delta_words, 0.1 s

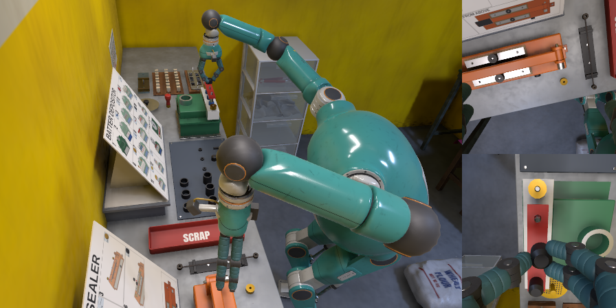R -45 632 1269, 1 100 0, -96 1 -27, 11, tips 0 -14 145, 12 15 146, -12 12 146. L 35 561 392, 0 100 0, 8 0 100, 126, tips 0 75 145, 12 -74 147, -12 -74 147. Base. Camera 862, 4 63 78, 100 -7 0

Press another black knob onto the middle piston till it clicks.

R left 1 up 1 away 21 cw 3 close 11t500520490i500480492m500483492 L right 0 B500500500
